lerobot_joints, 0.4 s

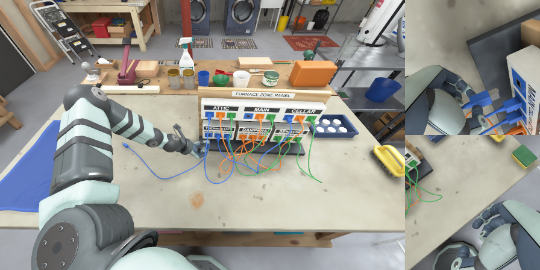R joints 152 55 37 83 74 -50 -8, 464 -332 347, -20 80 -57, 58 -38 -72, 20, tips 14 17 90, 14 62 92, 5 37 62, -8 34 56. L joints 112 53 14 106 -18 4 100, 535 252 73, 82 -56 -8, 12 4 99, 3, tips 13 -27 91, 15 -48 92, 5 -38 53, -8 -36 47. Torso joints 827. Base. Head 31 49. Camera 121 40 677, 56 34 -75, 52 -86 0
{"right_j1.pos": 152.1, "right_j2.pos": 54.9, "right_j3.pos": 37.1, "right_j4.pos": 83.3, "right_j5.pos": 73.9, "right_j6.pos": -49.6, "right_j7.pos": -7.9, "right_grip.pos": 25, "right_thumb_x.pos": 13.8, "right_thumb_y.pos": 16.9, "right_thumb_z.pos": 90.2, "right_index_x.pos": 13.7, "right_index_y.pos": 61.8, "right_index_z.pos": 91.7, "right_middle_x.pos": 5.4, "right_middle_y.pos": 36.8, "right_middle_z.pos": 62.2, "right_ring_x.pos": -8.1, "right_ring_y.pos": 33.8, "right_ring_z.pos": 55.7, "left_j1.pos": 112.0, "left_j2.pos": 52.8, "left_j3.pos": 14.4, "left_j4.pos": 106.3, "left_j5.pos": -17.7, "left_j6.pos": 4.2, "left_j7.pos": 100.3, "left_grip.pos": 4, "left_thumb_x.pos": 12.6, "left_thumb_y.pos": -26.7, "left_thumb_z.pos": 90.5, "left_index_x.pos": 15.3, "left_index_y.pos": -47.6, "left_index_z.pos": 92.4, "left_middle_x.pos": 5.3, "left_middle_y.pos": -37.9, "left_middle_z.pos": 52.9, "left_ring_x.pos": -8.3, "left_ring_y.pos": -36.1, "left_ring_z.pos": 46.5, "t1.pos": 826.7, "forward.pos": 0.0, "left.pos": 0.0, "turn_left.pos": 0.0, "pan.pos": 31.1, "tilt.pos": 48.8}

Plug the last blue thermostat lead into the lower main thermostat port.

{"right_j1.pos": 152.2, "right_j2.pos": 55.0, "right_j3.pos": 37.1, "right_j4.pos": 83.3, "right_j5.pos": 74.0, "right_j6.pos": -49.6, "right_j7.pos": -7.9, "right_grip.pos": 24, "right_thumb_x.pos": 13.8, "right_thumb_y.pos": 16.7, "right_thumb_z.pos": 90.2, "right_index_x.pos": 13.9, "right_index_y.pos": 61.5, "right_index_z.pos": 91.9, "right_middle_x.pos": 5.4, "right_middle_y.pos": 36.8, "right_middle_z.pos": 61.5, "right_ring_x.pos": -8.1, "right_ring_y.pos": 33.8, "right_ring_z.pos": 55.8, "left_j1.pos": 111.8, "left_j2.pos": 51.9, "left_j3.pos": 15.0, "left_j4.pos": 104.5, "left_j5.pos": -16.7, "left_j6.pos": 3.7, "left_j7.pos": 102.0, "left_grip.pos": 0, "left_thumb_x.pos": 16.4, "left_thumb_y.pos": -44.8, "left_thumb_z.pos": 80.5, "left_index_x.pos": 19.2, "left_index_y.pos": -31.5, "left_index_z.pos": 81.0, "left_middle_x.pos": 5.3, "left_middle_y.pos": -37.9, "left_middle_z.pos": 52.9, "left_ring_x.pos": -8.2, "left_ring_y.pos": -36.2, "left_ring_z.pos": 46.5, "t1.pos": 826.7, "forward.pos": -0.1, "left.pos": -0.1, "turn_left.pos": 0.0, "pan.pos": 31.0, "tilt.pos": 48.8}
